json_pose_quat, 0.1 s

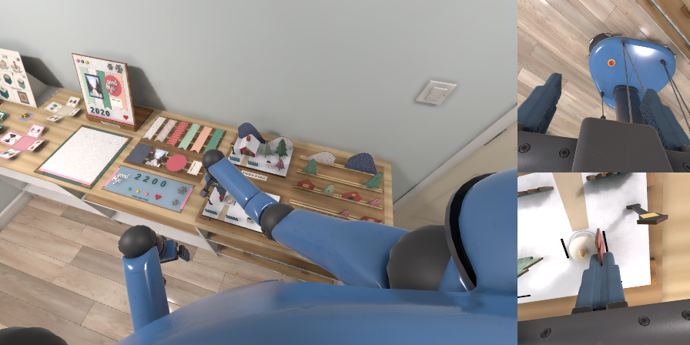R 551 39 82, -1 0 -100, 50 87 0, 2. L 299 232 156, 0 -1 -100, 0 -100 1, 94. Base. Camera 98 -15 898, 53 -12 -84, -22 -98 0
{"right": {"position": [0.551, 0.039, 0.082], "rotation": [0.004, -0.258, -0.966, 0.000], "gripper": 0.002}, "left": {"position": [0.299, 0.232, 0.156], "rotation": [0.003, 1.000, 0.000, 0.000], "gripper": 0.094}, "base": [0.000, 0.000, 0.000]}

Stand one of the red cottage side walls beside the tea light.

{"right": {"position": [0.550, 0.040, 0.081], "rotation": [0.009, -0.258, -0.966, -0.002], "gripper": 0.000}}
